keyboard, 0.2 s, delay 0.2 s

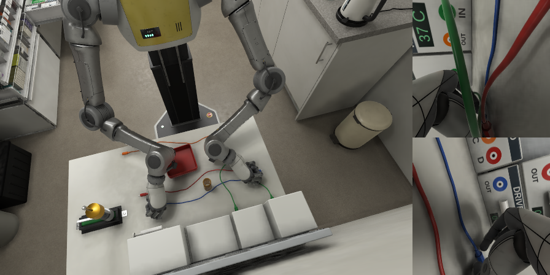R -266 925 138, -54 79 -28, 40 -5 -92, 9, tips 17 33 122, 18 70 123, 6 46 80, -11 44 71. L 176 924 288, 78 58 21, -30 5 95, 9, tips 17 -33 122, 18 -68 124, 7 -47 80, -11 -43 71. Base. Camera 1811, -4 90 44, 100 5 0

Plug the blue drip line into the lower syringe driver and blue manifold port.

L> x1
